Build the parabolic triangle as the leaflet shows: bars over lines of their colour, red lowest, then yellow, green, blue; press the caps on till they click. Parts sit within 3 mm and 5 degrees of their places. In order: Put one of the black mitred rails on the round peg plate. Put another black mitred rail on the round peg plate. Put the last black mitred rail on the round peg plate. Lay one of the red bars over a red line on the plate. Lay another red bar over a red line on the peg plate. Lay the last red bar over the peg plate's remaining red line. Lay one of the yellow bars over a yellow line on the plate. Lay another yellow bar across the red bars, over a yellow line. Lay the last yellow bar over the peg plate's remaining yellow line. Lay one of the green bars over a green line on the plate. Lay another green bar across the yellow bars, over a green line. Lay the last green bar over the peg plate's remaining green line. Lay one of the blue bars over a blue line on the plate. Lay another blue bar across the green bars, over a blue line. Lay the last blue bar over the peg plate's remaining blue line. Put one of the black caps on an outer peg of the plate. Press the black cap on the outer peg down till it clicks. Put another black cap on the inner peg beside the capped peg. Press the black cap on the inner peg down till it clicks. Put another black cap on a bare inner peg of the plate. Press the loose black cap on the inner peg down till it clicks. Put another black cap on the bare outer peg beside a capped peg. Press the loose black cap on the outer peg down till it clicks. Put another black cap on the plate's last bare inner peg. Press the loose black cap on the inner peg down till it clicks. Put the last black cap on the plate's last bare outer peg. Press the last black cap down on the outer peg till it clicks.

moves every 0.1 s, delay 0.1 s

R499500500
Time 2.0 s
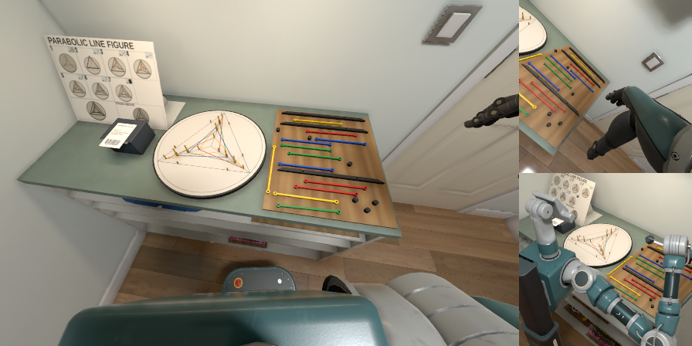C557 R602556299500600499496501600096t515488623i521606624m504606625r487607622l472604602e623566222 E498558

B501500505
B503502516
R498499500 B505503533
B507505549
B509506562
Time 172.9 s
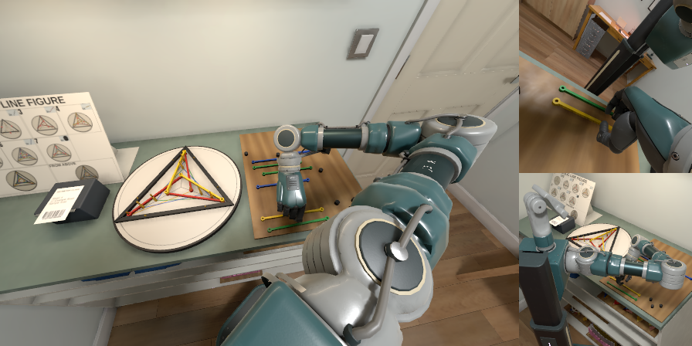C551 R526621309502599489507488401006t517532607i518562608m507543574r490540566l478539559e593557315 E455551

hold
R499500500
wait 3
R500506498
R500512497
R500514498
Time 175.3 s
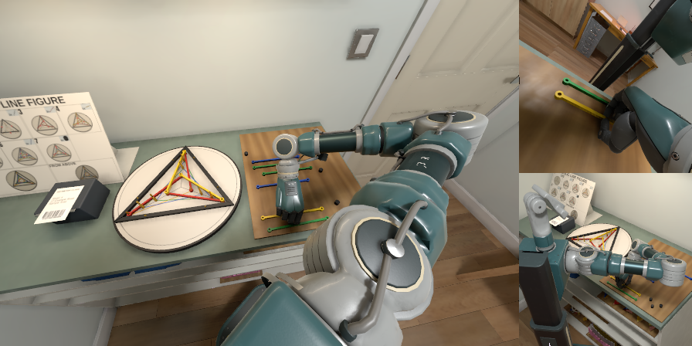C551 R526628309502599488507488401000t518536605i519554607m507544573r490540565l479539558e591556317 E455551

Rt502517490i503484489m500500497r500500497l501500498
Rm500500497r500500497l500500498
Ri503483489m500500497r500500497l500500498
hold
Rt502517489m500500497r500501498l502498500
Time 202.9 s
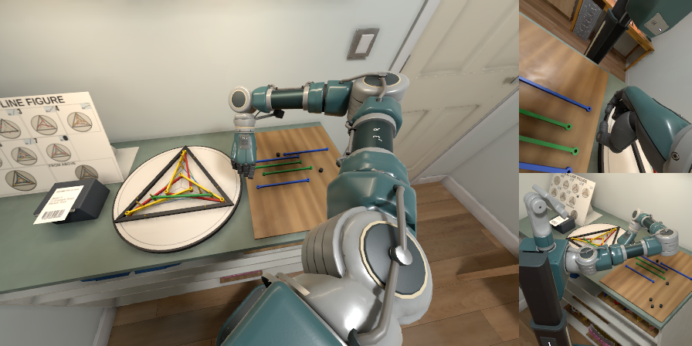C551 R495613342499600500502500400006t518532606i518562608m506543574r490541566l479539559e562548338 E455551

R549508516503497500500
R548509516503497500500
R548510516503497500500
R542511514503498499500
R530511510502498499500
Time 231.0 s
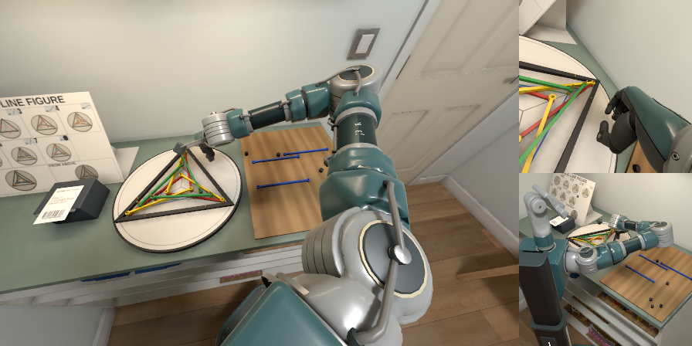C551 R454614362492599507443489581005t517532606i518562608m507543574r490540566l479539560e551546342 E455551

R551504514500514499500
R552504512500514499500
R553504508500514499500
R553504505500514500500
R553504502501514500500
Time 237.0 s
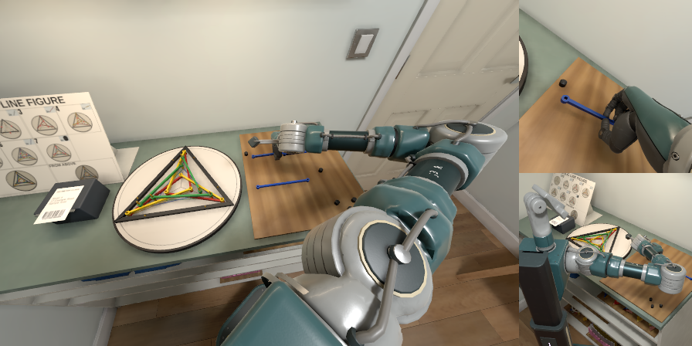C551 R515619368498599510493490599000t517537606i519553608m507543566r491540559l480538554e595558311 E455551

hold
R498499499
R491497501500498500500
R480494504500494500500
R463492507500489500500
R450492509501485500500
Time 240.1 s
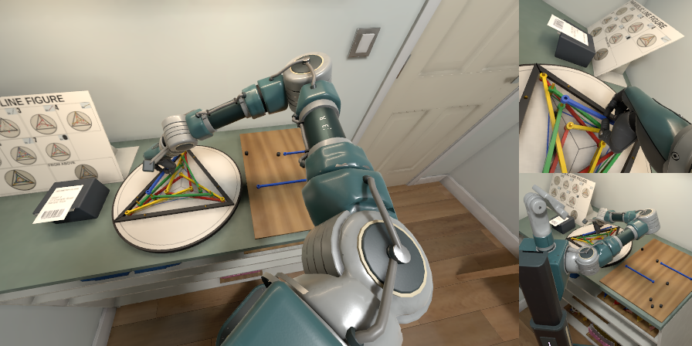C551 R420614341489599500406490534000t517537606i519553608m507543566r491540559l480538554e527543345 E455551

R501503499
R501504499
R500504499
R500504499
hold
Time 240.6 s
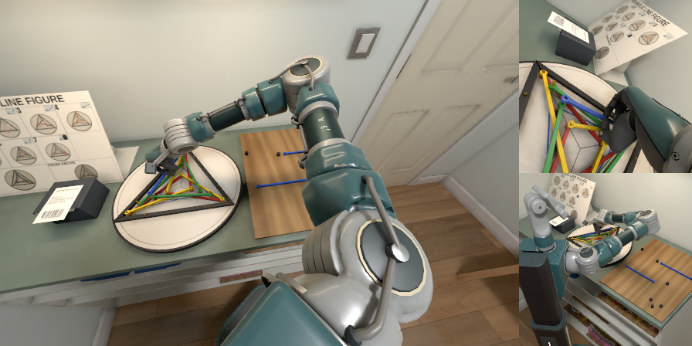C551 R420616341489599500406490534000t517537606i519553608m507543566r491540559l480538554e527544345 E455551

R500501498
hold
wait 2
R500504499
R500508499
R500507499
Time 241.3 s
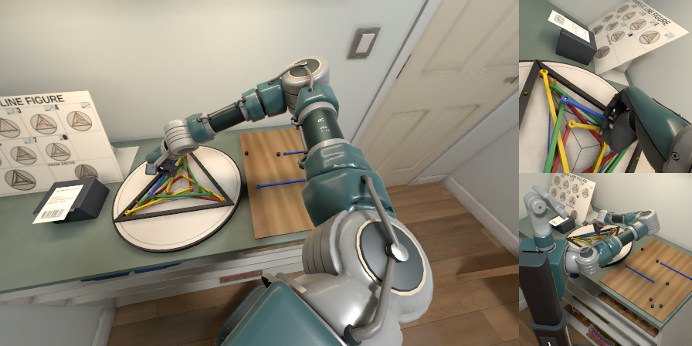C551 R420617341489599500406490534000t517537606i519553608m507543566r491540559l480538554e526545346 E455551

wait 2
Rt503513493i503487491l499500500
Rt501505498i501495497l499500500
Rt500499500i500501500l501500500
Rt500498500l501500500
Rt500498500i500502500
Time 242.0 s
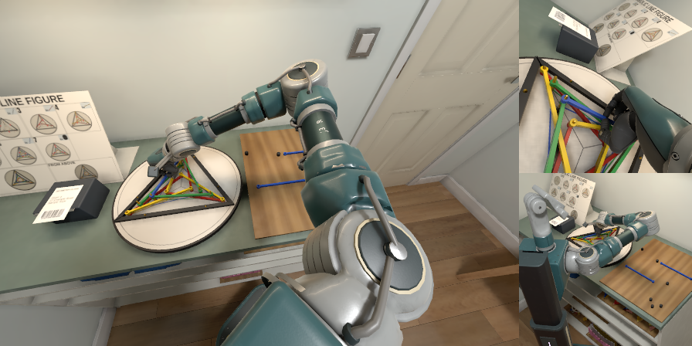C551 R420619341489599500406490534000t517536606i519554609m507543566r491540559l479538554e526546346 E455551

Rt500497500i500503500
Rt500494501i499507500m500500501r500500501l500500501
Rt501496500i499507499m500500505r500500503l500500502
Rt501499500m500500506r500500504l500501504
Rt501502500m500500506r500499503
Rr500500502l500501503
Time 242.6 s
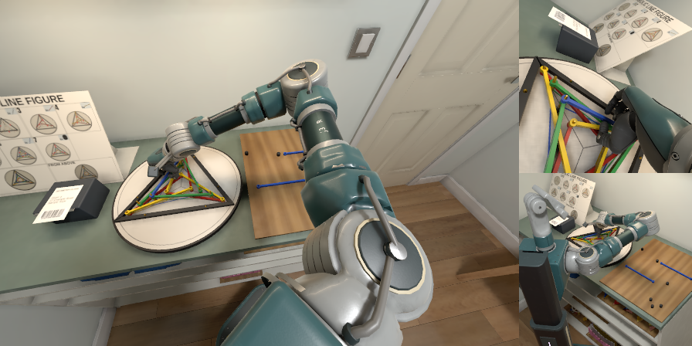C551 R420619341489599500406490534007t517530606i518562608m507543570r491540561l479538556e526546346 E455551

Rt500501500m499500502r500500502
hold
Rm500500501r500500502l500500501
hold
R500499498
R500495498
R501490499500501500500
R509487501500503500500
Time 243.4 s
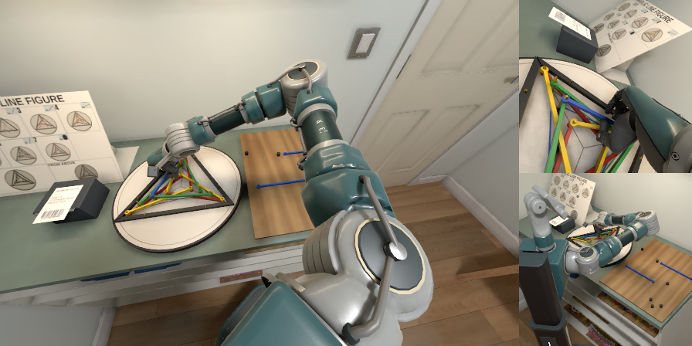C551 R420619341489599500406490534006t518532606i518562608m507543574r491540565l479539560e526545346 E455551

R519487504500505500500e519492499
R534491509500509500500
R546496512500512500500
R553499514500513500500
R554500514500513500500
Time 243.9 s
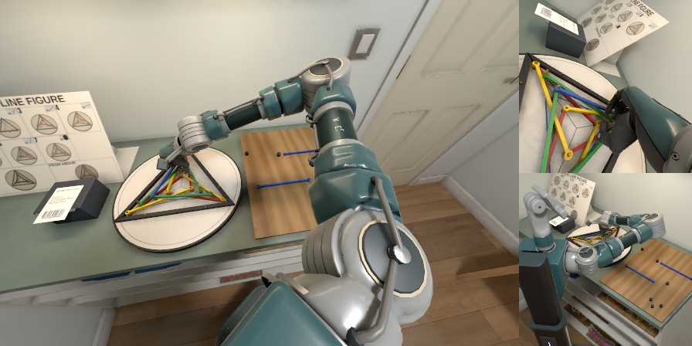C551 R433614345489599502411490545006t518532606i518562608m507543574r491540565l479539560e539544345 E455551

R553501513500514499500e548505487
R553501513500514499500
R552501513501514499500
R553502514500513499500
R553502514500513500500
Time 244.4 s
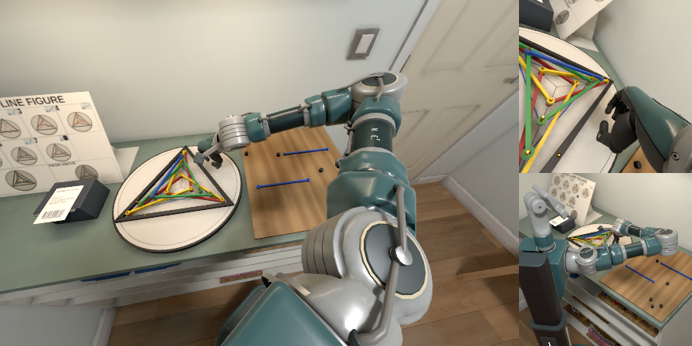C551 R460615353490599505425490565006t518532606i518562608m507543574r491540565l479539560e565549337 E455551

R553502514500514500500
R553502513500514499500
R552502514500514499500
R552503514500513499500
R553503514500513499500
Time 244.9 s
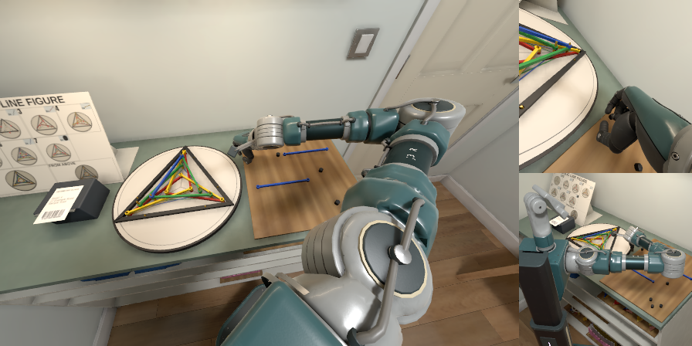C551 R487616361492599507443490581006t518532606i518562608m507543574r491540565l479539560e586555322 E455551

R553503513500514500500e529512463
R553503513501514500500e525515463
R553503514501514500500
R553503514500514499500
R553503514500514499500
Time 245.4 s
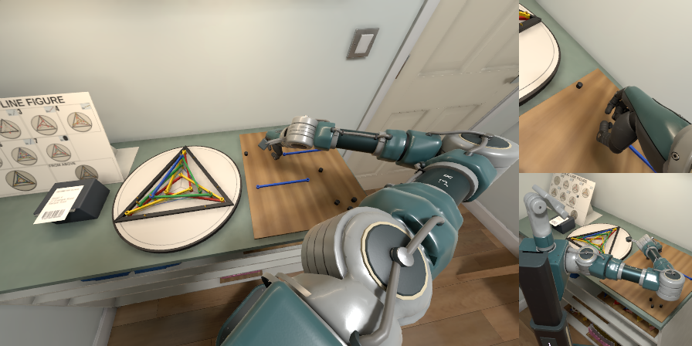C551 R514617369494599509464489593006t518532606i518562608m507543574r491540565l479539560e600561304 E455551

R552504514500513499500e512506473
R552505515500513500500e510507475
R549506513500513500500e508507478
R539505510501511499500
R525504507501507499500
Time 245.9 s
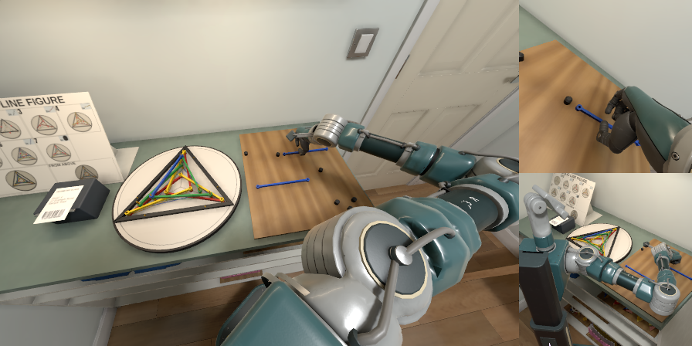C551 R541620377497599510487490599006t518532606i518562608m507543574r491540565l479539560e606564290 E455551

R512503503
R503501501500501500500
hold
hold
hold
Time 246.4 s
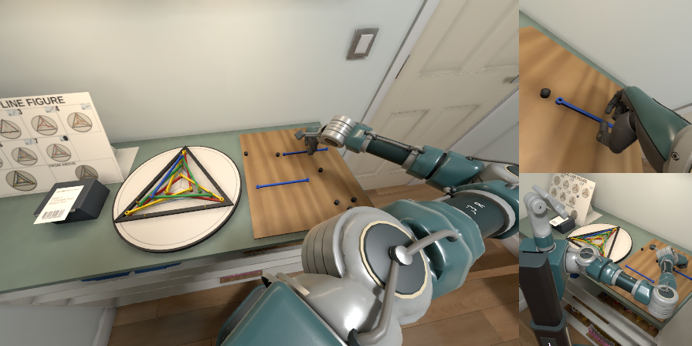C551 R548621379498599510493489599006t518532606i518562608m507543574r491540565l479539560e607564288 E455551

R499506501
R499512503
R499514503
R499512501
R499509500
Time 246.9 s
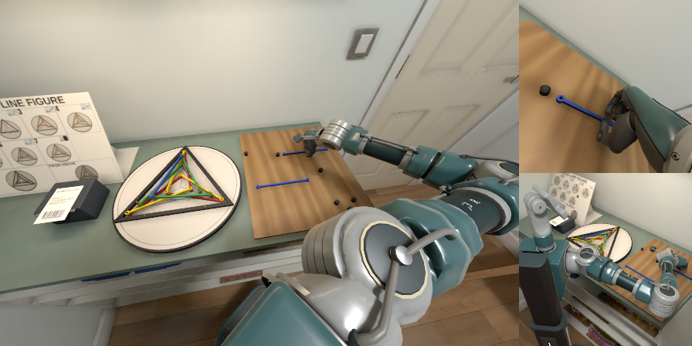C551 R548626380498599510493489599006t518532606i518562608m507543574r491540565l479539560e606564289 E455551

R499507499
hold
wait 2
Rt500504500i500495500
hold
hold
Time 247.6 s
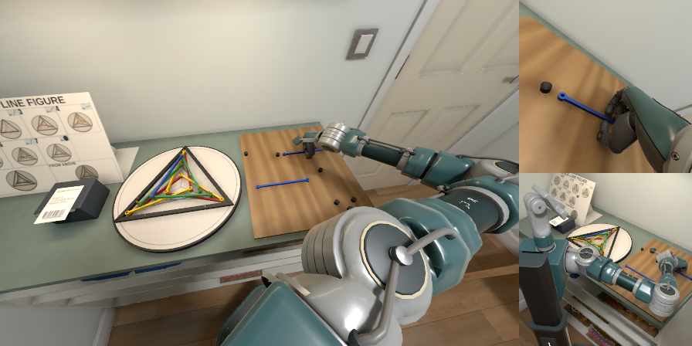C551 R548628380498599511493489599005t517533606i518562608m507543574r491540565l479539560e606564291 E455551

Rt500502501i500495500
Ri500495500
Rt500502501i500495500
Ri500499500
Rt501504497i501494496m500500499l500500499
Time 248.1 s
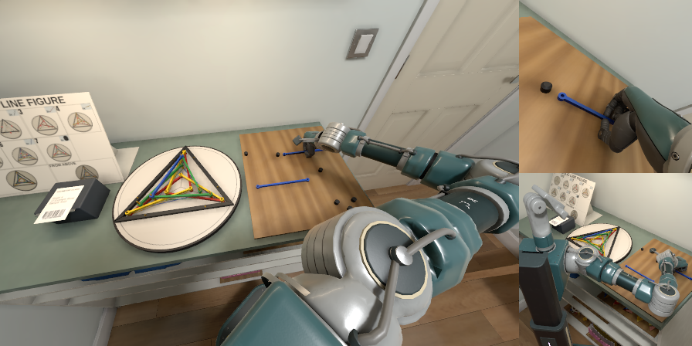C551 R548628380498599511493489599000t517536606i519554609m507543574r491540565l479539560e606564291 E455551

Rt502511493i503488492m500500497r499501498l501500497
Rt503516489i504484488r500500497
Rm500500497l501501497
Rt503517490i504484489m500500497r500500497l501501497
Rm500500497r500500497
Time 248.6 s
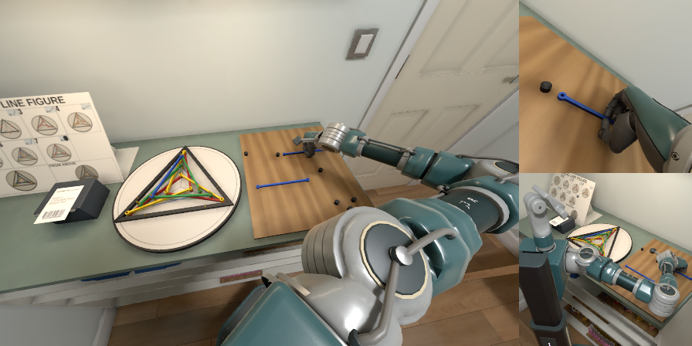C551 R548628380498599511493489599000t518537605i519554607m507543570r491540563l479539556e606564290 E455551

Rm500500497l500500498
Rm500500497r500500497l500500498
Rl501498500
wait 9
R499499499
R499496499
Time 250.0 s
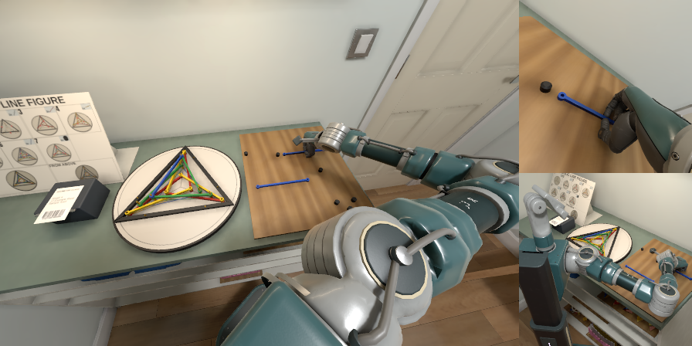C551 R548628380498599511493489599000t518537606i519553608m507543566r491540559l480538554e606564290 E455551

R499491499
R499488499
R499486499
R500486499e501501497
R500486500
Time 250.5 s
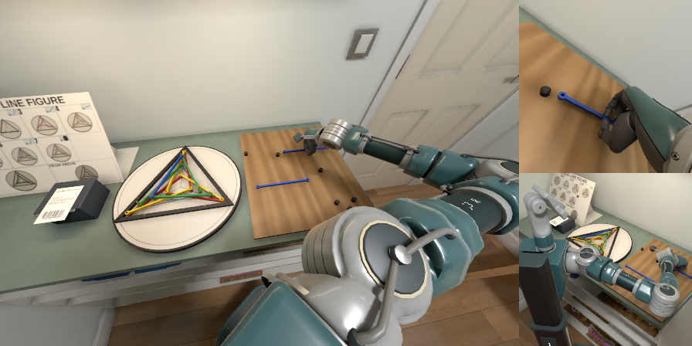C551 R548624380498599511493489599000t518537606i519553608m507543566r491540559l480538554e606564290 E455551

R500488500
R499493499
hold
hold
hold
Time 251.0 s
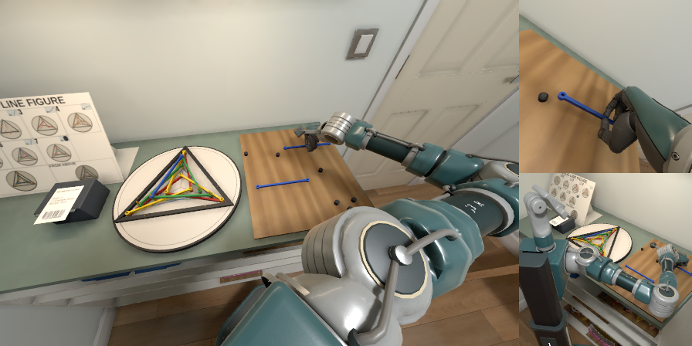C551 R548619380498599511493489599000t518537606i519553608m507543566r491540559l480538554e606564289 E455551

R494498497500496500500
R488495495500492500500
R479494491500487500500
R472495488500484500500
R467495487501481500500e498497506
R467495487500480500500e498497507
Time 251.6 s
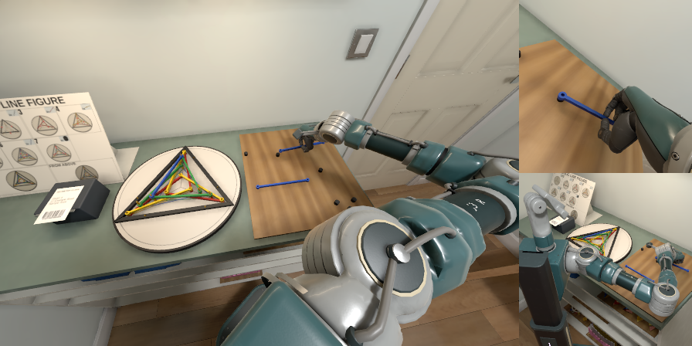C551 R540618377496599510477489597000t518537606i519553608m507543566r491540559l480538554e606562290 E455551

R467496487500480500500e497497509
R467496487500480501500
R467496487500480501500
R468496487500480500500
R467497487500480500500
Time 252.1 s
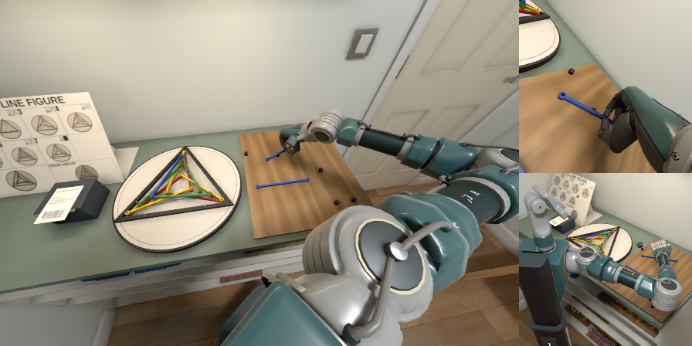C551 R524615370492599508445489583000t518537606i519553608m507543566r491540559l480538554e605560294 E455551

R467497487500481500500
R467497487500481500500e491498518
R467497487500480500500e490499519
R467497487500480501500e488499520
R467497487500480501500
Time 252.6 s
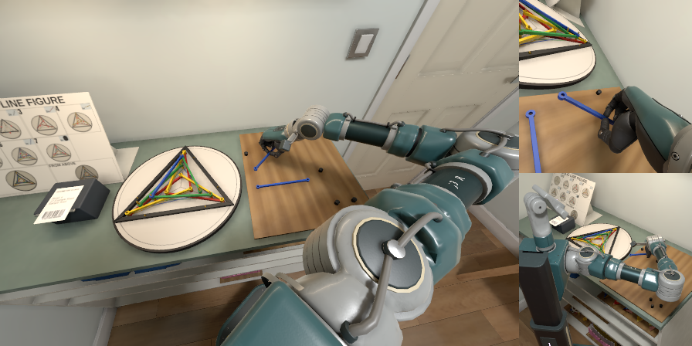C551 R507614364490599505420489558000t518537606i519553608m507543566r491540559l480538554e600558304 E455551

R467497486500480500500
R467497486500480500500
R468498486499481500500
R468498486499481500500
R467497486500480500500
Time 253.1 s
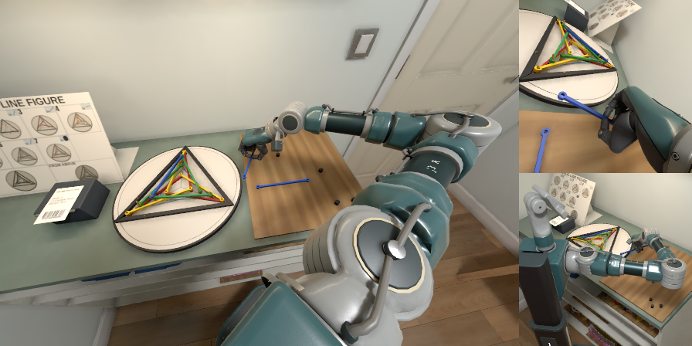C551 R490613357489599501404489527000t518537606i519553608m507543566r491540559l480538554e592556316 E455551

R467497487500480500500
R467498487500480500500
R468498486500481501500
R467498486500481501500
R468498486500480500500
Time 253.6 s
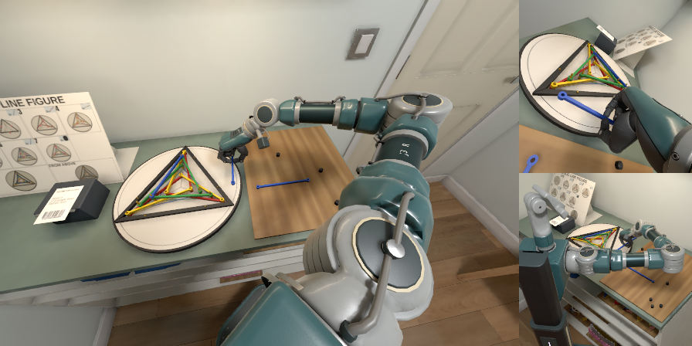C551 R474612350489599496401489492000t518537606i519553608m507543566r491540559l480538554e578553329 E455551

R467498486500480500500e463494521
R467498486500481500500e461495520
R467498486500481500500e460496518
R468500486500480500500
R468501487500480501500
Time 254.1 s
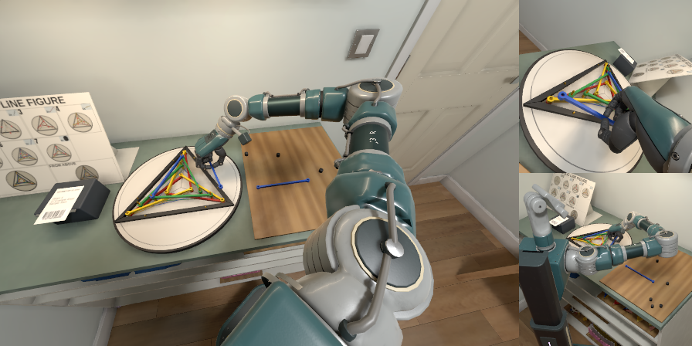C551 R457612344491599492410489458000t518537606i519553608m507543566r491540559l480538554e559551340 E455551

R470502487500482500500
R477503489500486500500
R485503492500491500500
R493502496
R497501498500498500500
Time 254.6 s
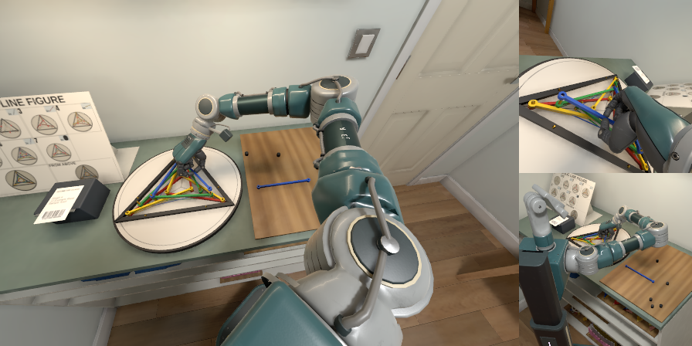C551 R445613338493599490425488435000t518537606i519553608m507543566r491540559l480538554e542552345 E455551

hold
hold
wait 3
R501499498
hold
hold
